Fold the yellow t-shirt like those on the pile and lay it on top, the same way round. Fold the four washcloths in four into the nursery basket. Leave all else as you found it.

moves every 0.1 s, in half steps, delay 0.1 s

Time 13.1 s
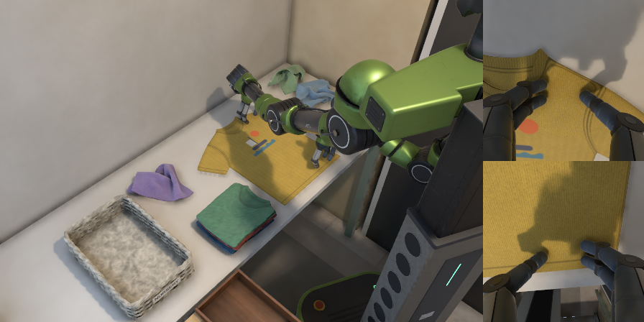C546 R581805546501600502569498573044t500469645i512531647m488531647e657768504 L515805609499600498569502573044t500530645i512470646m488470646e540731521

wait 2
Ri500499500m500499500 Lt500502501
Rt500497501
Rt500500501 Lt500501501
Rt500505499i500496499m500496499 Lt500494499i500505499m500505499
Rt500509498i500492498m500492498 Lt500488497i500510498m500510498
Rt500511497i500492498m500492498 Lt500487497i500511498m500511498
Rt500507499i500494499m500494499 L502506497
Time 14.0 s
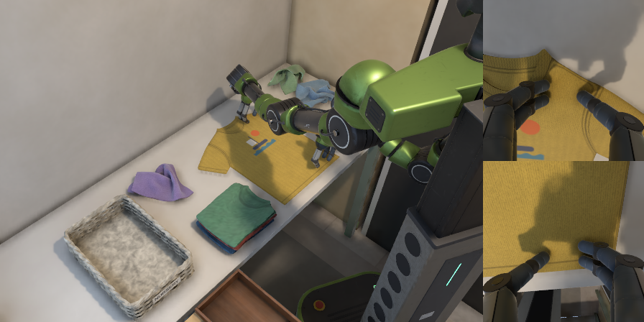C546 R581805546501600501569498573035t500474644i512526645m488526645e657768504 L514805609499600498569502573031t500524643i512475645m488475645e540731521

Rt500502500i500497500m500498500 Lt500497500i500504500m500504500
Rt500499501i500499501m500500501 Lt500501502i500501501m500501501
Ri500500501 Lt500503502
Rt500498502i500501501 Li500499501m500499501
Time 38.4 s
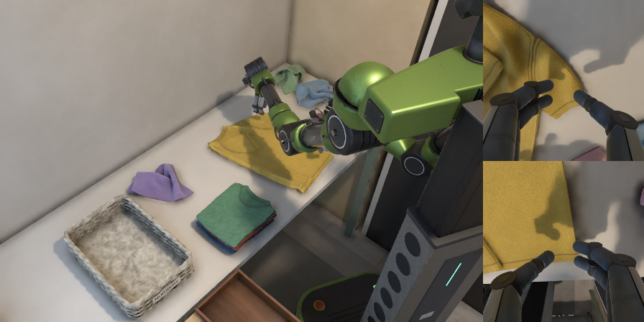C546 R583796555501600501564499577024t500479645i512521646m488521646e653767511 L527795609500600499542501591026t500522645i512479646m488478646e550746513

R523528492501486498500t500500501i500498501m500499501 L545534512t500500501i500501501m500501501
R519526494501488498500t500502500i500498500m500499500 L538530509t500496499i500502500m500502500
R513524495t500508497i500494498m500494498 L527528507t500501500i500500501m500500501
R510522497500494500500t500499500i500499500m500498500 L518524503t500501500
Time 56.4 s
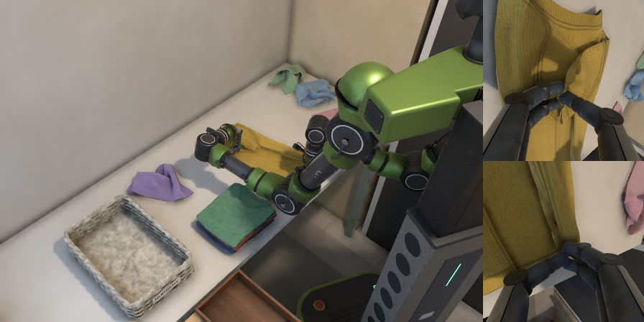C546 R577803539533581548546442567000t500498640i512507645m488504643e646767497 L502801564534579551543438566000t500503641i512494644m488494644e545766472

R495500487 L494500488
R491500481 L492498484
R489500478 L488498482
R489500478 L488498482
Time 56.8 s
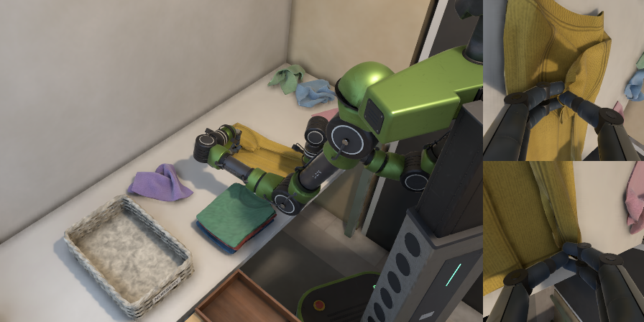C546 R576803537533581548546442567000t500498640i512507645m488504643e646767497 L501801563534579551543438566000t500503641i512494644m488494644e545766472

R489500480 L490500483
R493500485 L492500487
R497500490
hold
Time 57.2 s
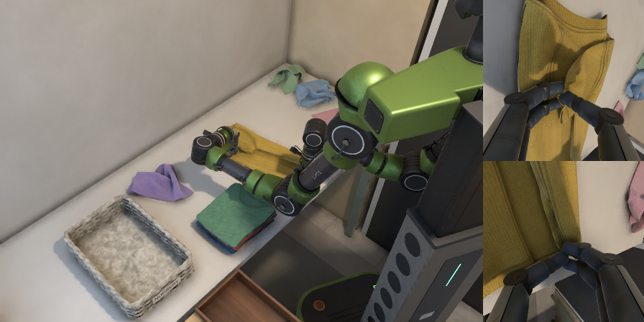C546 R574802534533581548546442567000t500498640i512507645m488504643e645767496 L499801561534579551543438566000t500503641i512494644m488494644e544766471

R501500496
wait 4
Rt500518489i500480490 Li500518491m500518491
Rt500512494i500485493m500489495 Lt500486492i500513494m500513494
Rt500498501i500497498m500501500 Lt500501500i500501499m500501499
R501498498t500488505i500506501m500509503 L502498497t500511504i500493502m500493502
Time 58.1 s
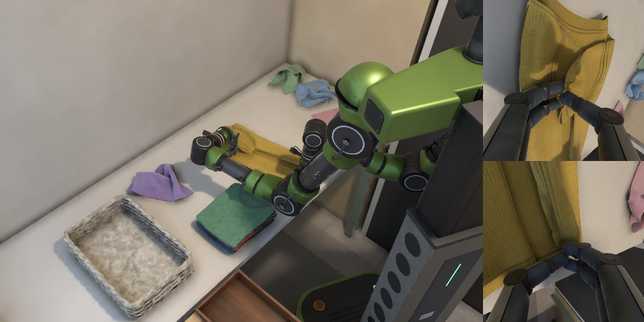C546 R574802534533581548546442567000t500498640i512507645m488504644e645767496 L499801560534579551543438566000t500503641i512493644m488494644e544766471

Rt500485506i500508502m500511503 L501496496t500514504i500491502m500490502
R500496497t500484504i500511502m500512502 L501494496t500516504i500489502m500488502
R500494497t500493502i500506501m500507501 L501494496t500508502i500493501m500493501
R500494497t500494500i500506500m500506500 L501494496t500506501i500494501m500494501
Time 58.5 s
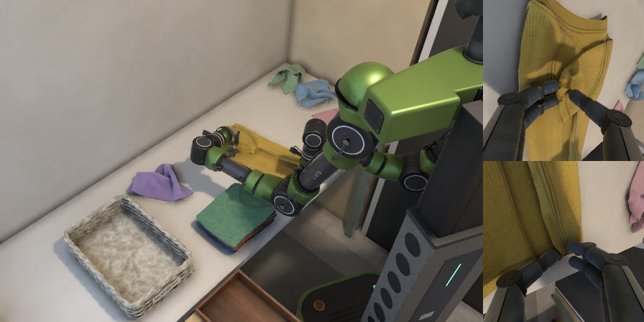C546 R574802534533581548546442567016t500483646i512515647m488515646e644767496 L499801560534579551543438566017t500518645i512484646m488484646e544766471

R501492496m500504500 L501492496t500504500i500495500m500496500
R501492496t500495500i500506500m500506500 L499492494t500505500i500495500m500495500
R499490494i500504500m500504500 L499490494t500503500
R497486493t500497500i500503500m500504500 L496484492499500502500t500502500m500497500
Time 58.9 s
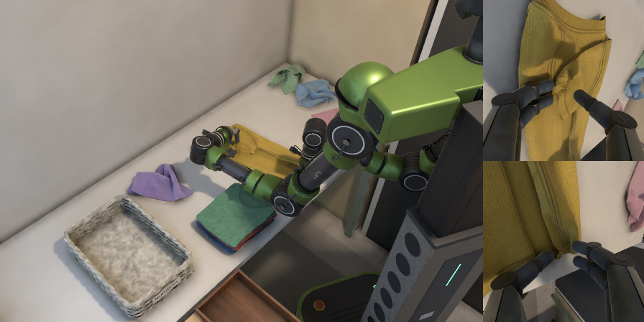C546 R574801533533581548546442567026t500478646i512521647m488521647e644766496 L499800559534579551543438566028t500523646i512478647m488479647e544766471

R495480489499500502500t500498500i500502500 L494478488496500502500t500501500i500498500
R493470485495502504500 L491468481495500504500t500501500
R489462480491502506500t500499500i500502500m500501500 L490460476492500504500t500501500m500499500
R487456476490504508500t500499500 L486452471490500508500i500499500
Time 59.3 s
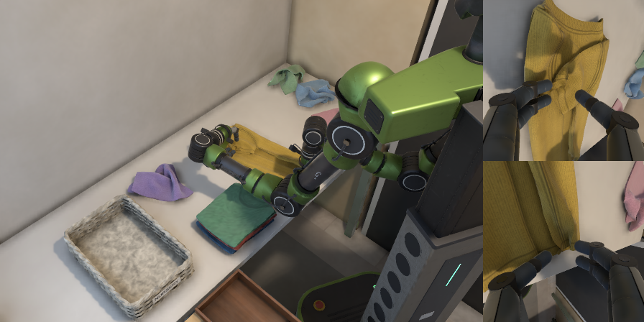C546 R573798532532582547547443568031t500475646i512523647m488524647e643766496 L498796558533580550544440567031t500525646i512476647m488476647e544766471

R484452474489504509500t500499500m500501500 L486448468487500508500t500501500i500499500m500499500
R486454475489504509500 L486446468487500508500m500499500
R486456475490504508500t500499500i500501500m500501500 L487450469488500506500t500501500i500499500m500499500
R489464480491502506500m500501500 L488458475491500506500m500499500
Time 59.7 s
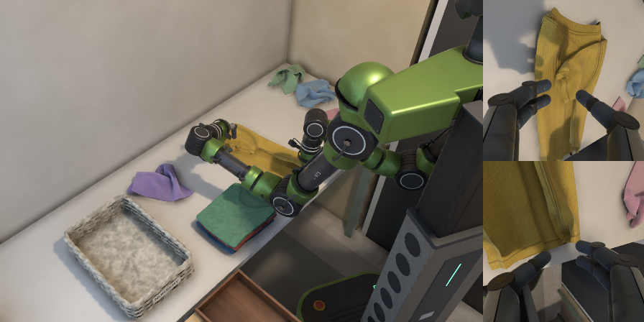C546 R570791528529586541550449570033t500474646i512525647m488525647e641765496 L495789553530584545546446570033t500526646i512475647m488475647e543766470

R492474484494502505500 L492470480
L495480489
R499494494 L500490493497500500500
hold
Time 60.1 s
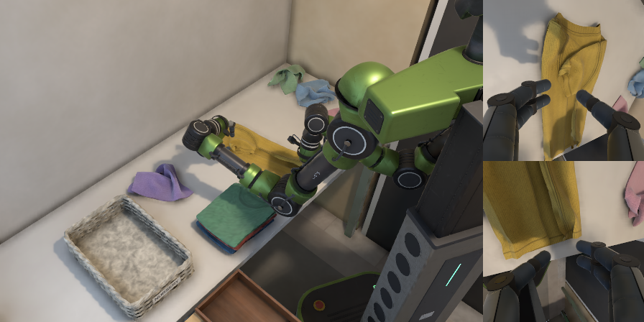C546 R569787526528588538552453571034t500474646i512525647m488525647e639764497 L494784550528586542547449572034t500526646i512475647m488475647e541766470

hold
hold
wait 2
R510500507499506502500 L495502507505506513500
R518500515498512503500 L491506513509510526500
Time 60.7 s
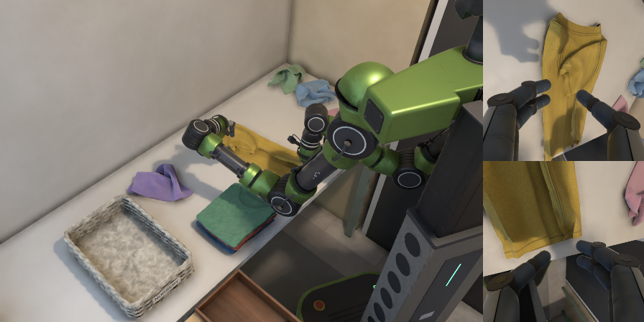C546 R568787526527588538553453571034t500474646i512525647m488525647e639764497 L494784550528587542547450572034t500526646i512475647m488475647e541765470

R527500524498518503500 L488508521512516538500
R533500530497520505500 L487510525513518544500
R534502531498522506500 L486508527515522548500
R539502532498522506500i500499500m500499500 L487506530516524550500m500501500
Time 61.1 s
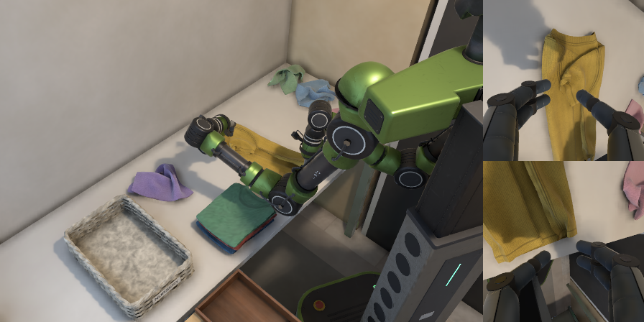C546 R572787529529589534559455567034t500474646i512525647m488525647e641765498 L491785553515588545561456565034t500526646i512475647m488475647e542766471

R539502532498524506500 L490502532518526551500
R543502533498526506500 L492498536518528554500
R543502533497528508500 L495496538520532558500
R546500532497528508500t500501500 L498492540519536560500t500499500i500501500
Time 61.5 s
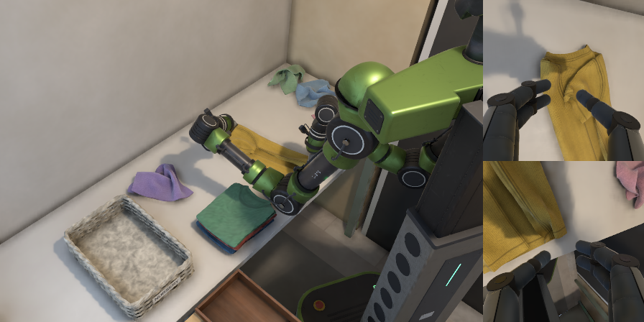C546 R578787534530591529569458559034t500474646i512525647m488524647e645766499 L489786558498585552580470552034t500526646i512475647m488475647e543766472

R547500531497530508500 L505488542520538563500
R549500532497530508500 L509486546520540563500
R550500530497530508500 L517482549521542564500
R551500528497530508500 L524480549521546564500
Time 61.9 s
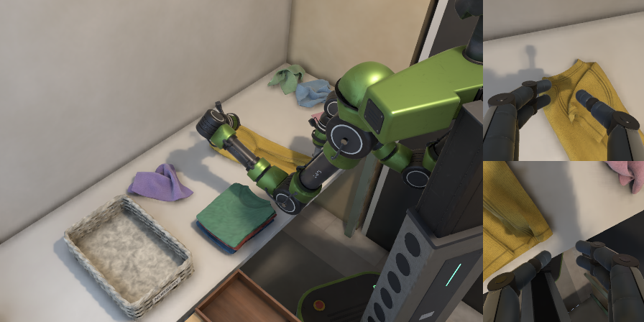C546 R585787539530593523579462548033t500475646i512525647m488524647e650768500 L488784565483576562594495533033t500525646i512476647m488476647e546766473

R551498528499530509500 L533478550520550565500
R552498527496532509500 L543476550520552565500
R552498524496532509500 L552474548520554565500
R553498522496532509500t500501500i500499500m500499500 L562472548520558565500t500499500i500501500m500501500
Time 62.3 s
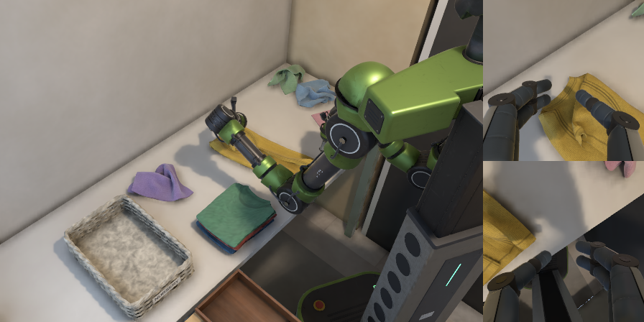C546 R592787544529594516588467535033t500475646i512525647m488524647e655769500 L493781574477562575596526509032t500525646i512476647m488476647e549767474

R552498520499532509500 L572474548520560565500
R552496520499532509500 L581474545520562565500
R552496517498532510500 L591476542518564564500
R552494517496532509500 L598478537518566564500
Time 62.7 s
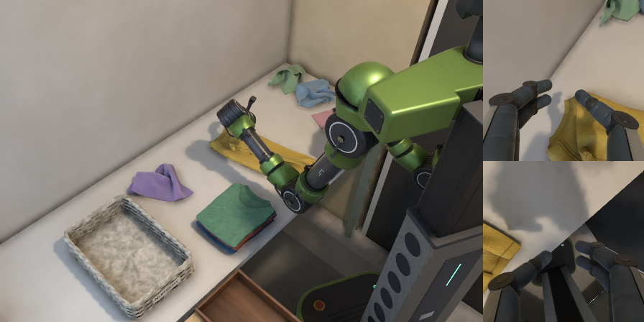C546 R600787547526596510594472520031t500475646i512524647m488524647e660771500 L503776581484546587581557485031t500524646i512476647m488476647e552768474

R551494514496530509500 L606480533517568563500
R550496513496530509500 L614486526517570563500
R548494512496530509500 L621488519515572562500
R547496509496530509500t500501500i500499500m500499500 L626494513515574562500i500501500m500501500
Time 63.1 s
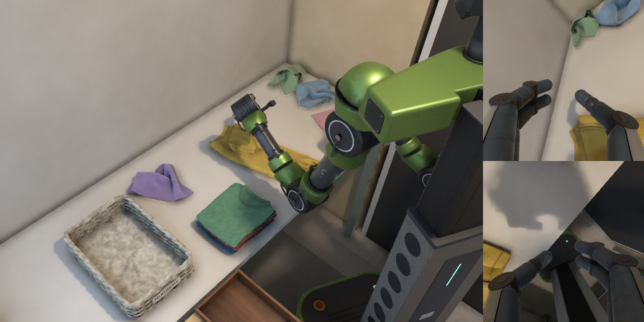C546 R607786549522597504597477506031t500476646i512524647m488524647e665772498 L520773587502536593548581468031t500524646i512477647m488476647e556769475

R546494508499528509500 L629496505515574559500
R545494505499528509500 L629500498515574559500
R544494504499528509500 L630504489513574558500
R541494504496528509500 L629508483511574557500t500499500
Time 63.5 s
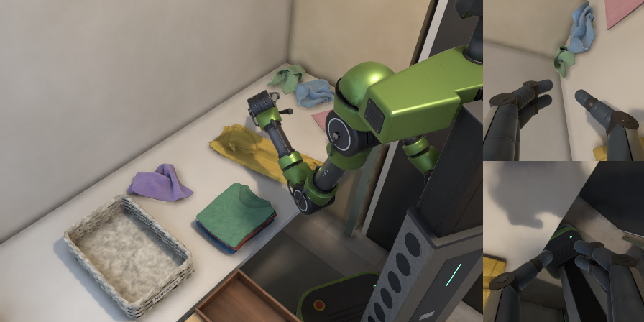C546 R614785551518598499598482491029t500476646i512523647m488523646e670773496 L540772588527533590506593464030t500524646i512477647m488477647e561770474

R540496502496526509500 L629512476511574557500
R539494503497526508500 L627514469511574554500
R539494500497526508500 L621516463511574554500
R536494498497524508500i500499500m500499500 L616518457509574553500m500501500
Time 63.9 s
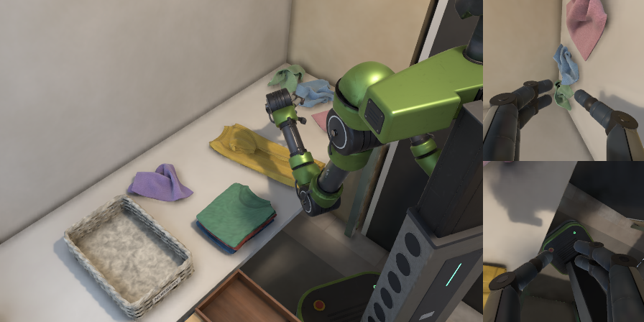C546 R620784551512599495596487477029t500476646i512523647m488523646e673773493 L560774585549540577466591474029t500523646i512477647m488477647e565771472

R534494497497524508500 L609520452508572552500
R531496497497522508500 L604522446508572552500
R531496497499522509500 L598520444507570549500
R529496496499520509500t500502500 L591520440507568549500t500499500i500501500
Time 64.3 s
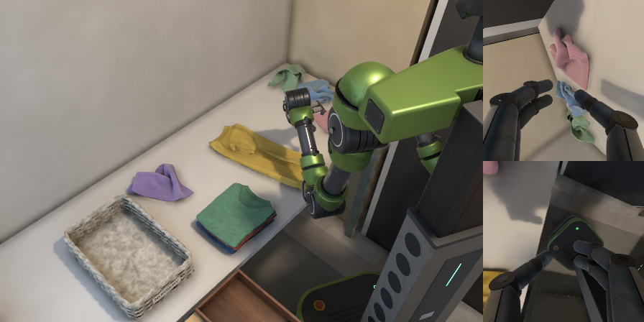C546 R625783551507599492593490466028t500476646i512522647m488522646e676773490 L577778577562553558437577497028t500523646i512477647m488478647e569771470

R528496495500520507500t500501500 L584518439508566547500
R527496497498518506500 L578518438507564546500
R525496496498518506500 L571516437508562545500
R524496497498518506500i500499500 L564514437506560543500
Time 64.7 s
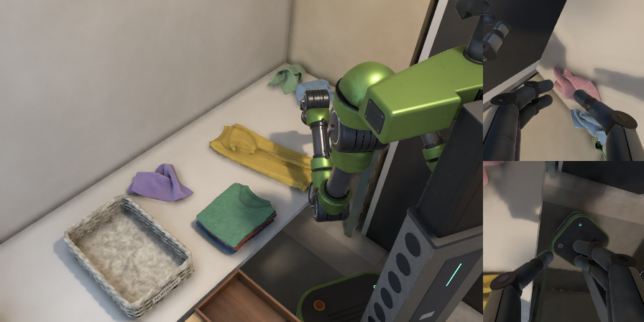C546 R629782551502600490590494456027t500478646i512522647m488522646e678773486 L590781568564567538423559524027t500523646i512478647m488478647e572772467

R521498495498516506500 L558512438507558542500
R521498495498516506500 L553508439508556540500
R519498494498514506500 L547508440507554539500
R518498495498514506500t500501500 L543506442508550537500t500499500
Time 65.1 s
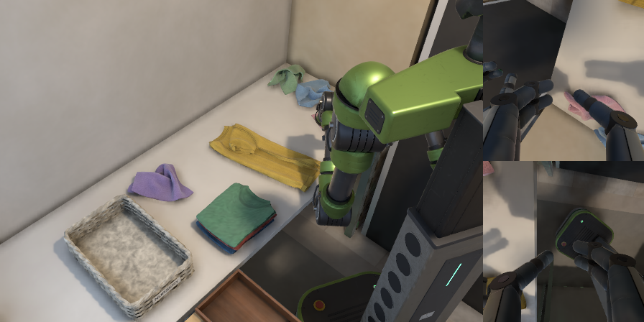C546 R632782550498599489586496449027t500478646i512521647m488522646e680773483 L598783558556580522423540550027t500522646i512478647m488478647e575773463

R516498494499514504500m500499500 L537502443508548537500i500501500m500501500
R516498494499512504500 L534500445507546535500
R515498496498512503500 L530498447509544533500
R513500495498510503500t500501500 L527496451508542530500m500501500
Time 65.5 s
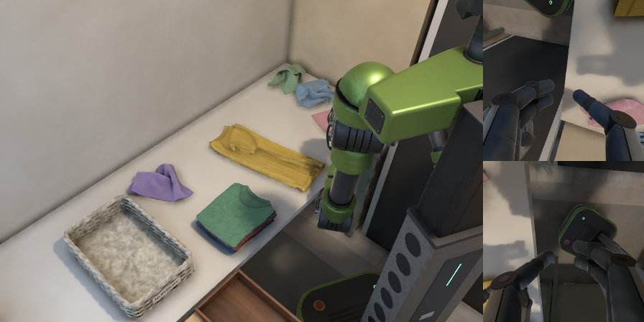C546 R634782550494599489582498443025t500478646i512521646m488521646e681773480 L604783550544589512432524570025t500522646i512479647m488479647e575773458

R511500495498510503500t500500499i500499500 L525496454508538530500
R511500495499508504500t500499500 L521494456508536527500
R511500495499508504500t500499500 L519492459509532526500
R511500495500508503500 L515492462507530525500t500499500
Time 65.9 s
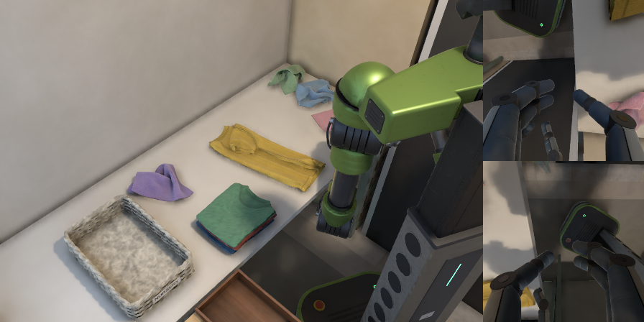C546 R636781549492599488579499439025t500478645i512520646m488521646e682773478 L607783543531595509445510583025t500522646i512479647m488480646e575773455

R508500496499508502500t500504499i500497499m500497499 L515492464507528522500i500501500
R507500497499506502500t500501500i500501500m500501500 L512492469506526519500
R504500498499504502500i500500501m500499500 L508494479505518513500
R504500498i500501501
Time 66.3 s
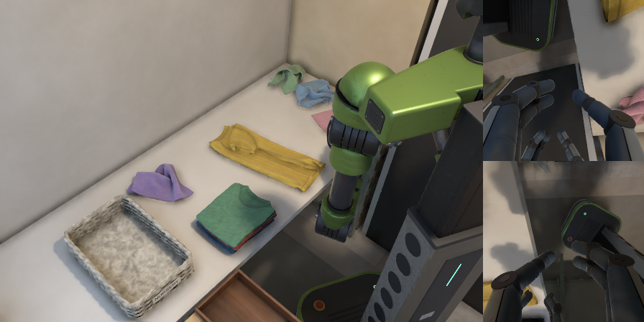C546 R637781549490599488577500436023t500480645i512519646m488520646e682773476 L609781538521597508457502590024t500521646i512480646m488480646e574773452

L502500494
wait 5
R498502499
L498502499
hold
hold
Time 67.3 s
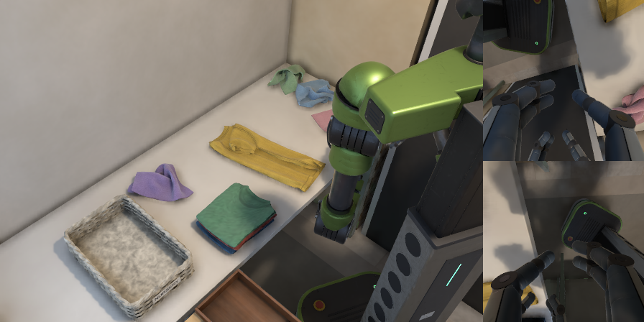C546 R638781549490599488576500435023t500479645i512520647m488520646e682773476 L610781537519598509460500592024t500521646i512480646m488480646e574773451

hold
B500500501
B501500507
B502500519
B503501534
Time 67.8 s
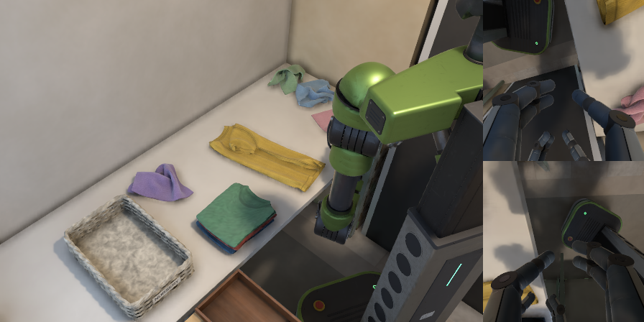C546 R636781549490599488577500436023t500479645i512520647m488520646e682773476 L608781536519598509459500591024t500521646i512480646m488480646e574773450

B504501548
B506501560
B507501569
B507502575
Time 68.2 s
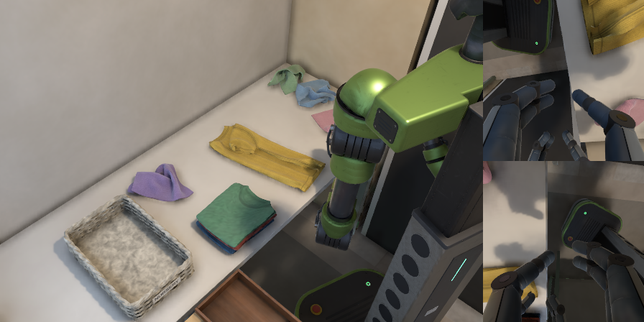C546 R621781550492599486585500448023t500479645i512520647m488520646e677773484 L595781534518598512446500584024t500521646i512480646m488480646e573773444

B507502578
B507502578
B507502575
B506502570
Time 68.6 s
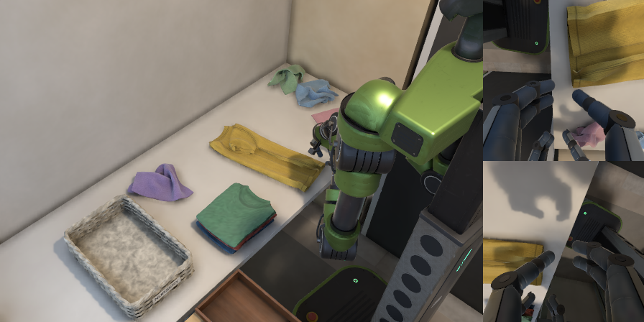C546 R597781547495599485595500468023t500479645i512520647m488520646e667773495 L575781526515598515429500570024t500521646i512480646m488480646e574773434

B505501561
B504501550
B504501537
B502501523
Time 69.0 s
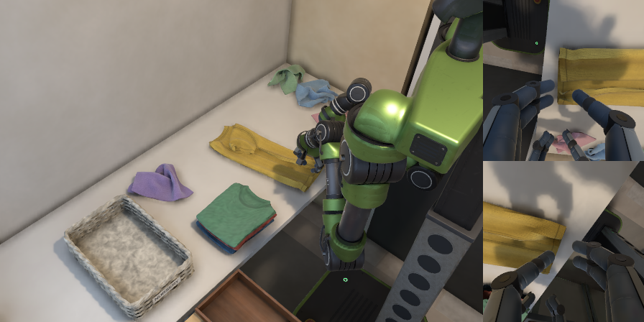C546 R580781542498599484599500484023t500479645i512520647m488520646e657773503 L562781517512598518418500557024t500521646i512480646m488480646e576773426

hold
hold
L503500500
hold
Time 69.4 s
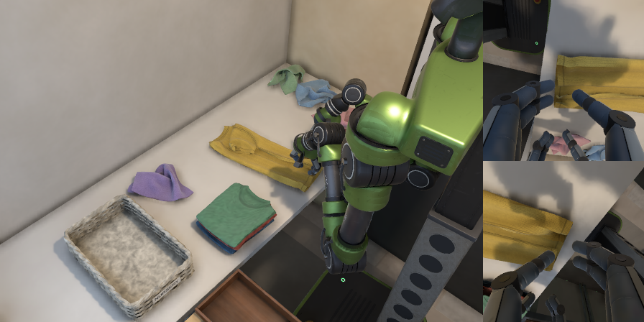C546 R578781541498599484599500487023t500479645i512520647m488520646e655773504 L561781515511598518417500555024t500521646i512480646m488480646e577773424

hold
hold
hold
R501506498 L501506498
R500512497 L500512500
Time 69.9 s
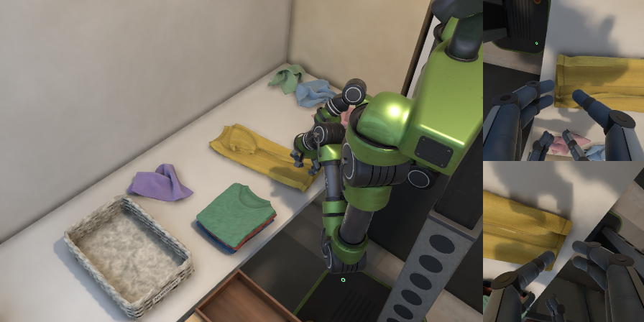C546 R578781541498599484599500487023t500479645i512520647m488520646e655773504 L561781516511598518417500555024t500521646i512480646m488480646e577773424

R498522496500502503500 L502522501500500503500
R496532495502502504500 L502532501501500506500
R496542495504504505500 L503542502
R495550494504504505500 L503550502500500507500
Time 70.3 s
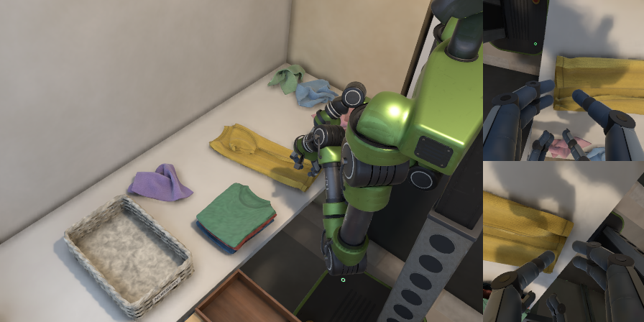C546 R577785540497599485599501486023t500479645i512520647m488520646e657773503 L561785516510598518417498555024t500521646i512480646m488480646e577773422

R495556494503504507500 L500556503500500507500
R493558495503504507500 L502558504500500507500
R495558494503504507500 L500558503501500506500
R495556494504504505500 L502556501501500506500
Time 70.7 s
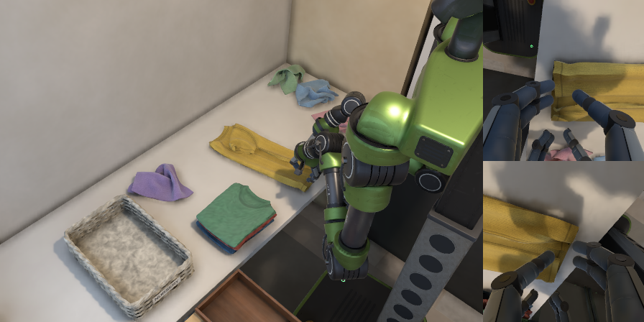C546 R576793540494599486599504484023t500479645i512520647m488520646e662771499 L561793517507598518417496555024t500521646i512480646m488480646e577773419

R496550495 L502550501
R498542496502502504500 L502544501502500504500
R500536497 L502536501
R498530499 L501530498
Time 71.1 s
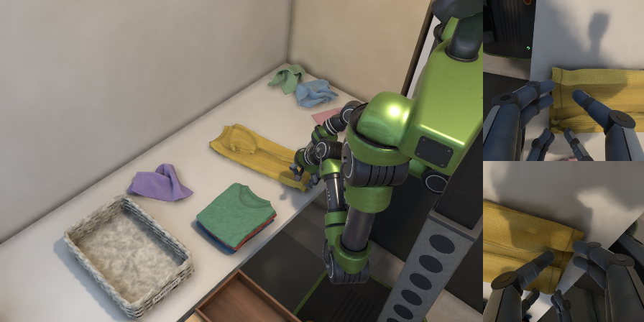C546 R576800539491599487598506483023t500479645i512520647m488520646e666770497 L561800517504598518417494555024t500521646i512480646m488480646e578773416

R498524499 L500524500
R500522500 L500522500
R500516500 L500518500
R501514498 L500514500
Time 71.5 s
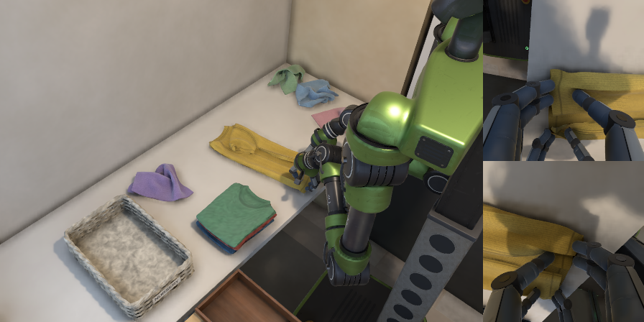C546 R575804539491599488598507483023t500479645i512520647m488520646e667770496 L561804517504598519417493555023t500521646i512480646m488480646e578773414

hold
R500512500
Li500498502
Ri500502501 Lt500501500
Li500497502
Ri500503502 Li500497503
Li500496503
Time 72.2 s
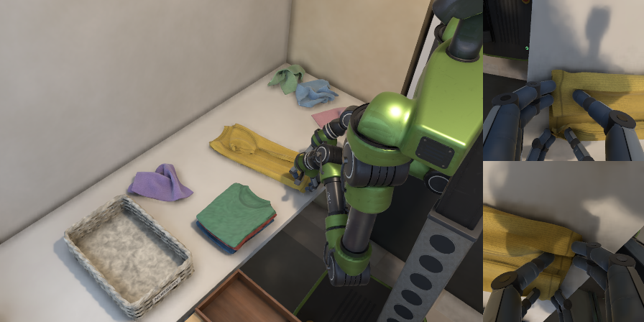C546 R576804539491599488598507482023t500479645i512519645m488520646e667770496 L561804517504598519417493555024t500521646i512481646m488480646e578773414

Ri500503503
R500510500500500497500 L498510499497500498500
R497508500500500493500i500503503 L498510499493500495500i500496503
R497508500500500490500i500504503 L497508500490500493500i500495503
R497508500499500487500i500503502 L499508502490500493500t500499500i500498502
R497508500t500505498i500498499m500497499 L497508500t500495498i500503499m500504499
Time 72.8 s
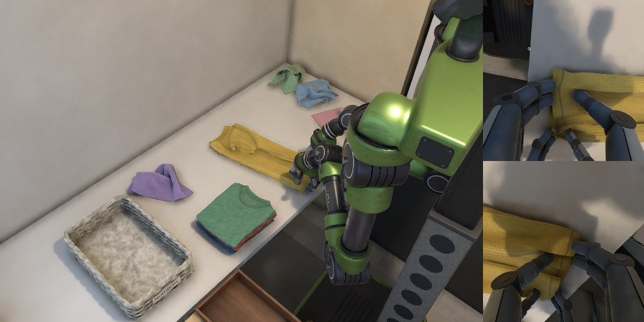C546 R575804539494599488598504482023t500479645i512519646m488520646e666770497 L561804517506598516417496555024t500521646i512481647m488480646e578773415

Rt500511496i500493498m500492498 L497508500t500490497i500507498m500508498
R497508500t500517493i500488496m500487496 Lt500484494i500512496m500512496
Rt500521490i500483494m500483493 L496504502t500481492i500515495m500515495
R496504499t500518492i500485495m500485494 Lt500483492i500514495m500513495
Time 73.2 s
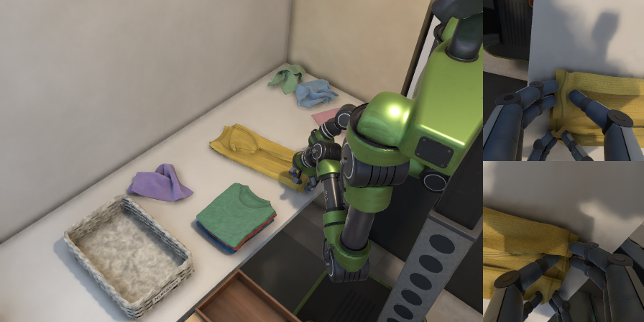C546 R575805539498599488598500482007t500489642i512514644m488513644e665771499 L561805517508599513417500555009t500513643i512487645m488486645e578773417

R496502499t500511495m500489496 L496502502t500489495i500511496m500510497
Rt500509497i500491498m500492498 Lt500491497i500510497m500508498
R497502500i500490497m500491497 Lt500490496i500511496m500509497
R497502500 L496504502t500489495m500509496
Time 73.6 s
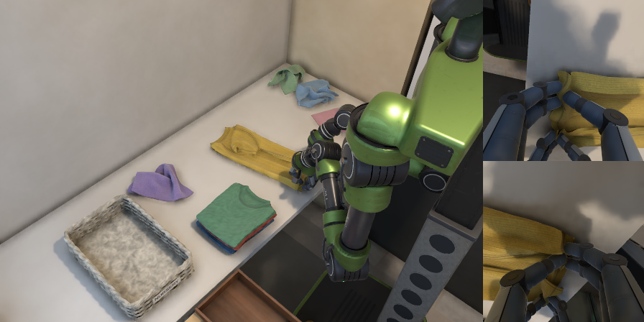C546 R575805539498599488598500482000t500495640i512509643m488507643e664771499 L560805517508599513417500555000t500507641i512490644m488491644e578773418

R494504501t500511495i500489496m500490496 Lt500487493i500514494m500511495
L496504502t500486493m500512495
R494504501t500514492i500486494m500487494 Lt500483491i500517493m500515494
Rt500516491i500484493m500486493 L496504502t500480489i500519491m500517492
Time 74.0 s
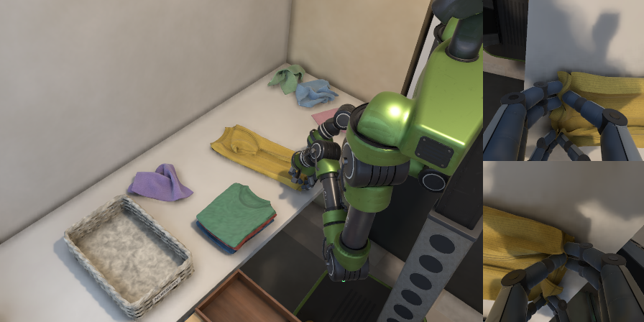C546 R574805539498599488598500482000t500495641i512509644m488507644e664771499 L560805518508599513417500555000t500507641i512491644m488492644e578773418

R497504500t500518489i500483492m500484492 Lt500479488i500520490m500518491
R497504500t500519489i500482492m500483492 L496504502
R497504500t500519488 Li500520490
R497504500i500481491
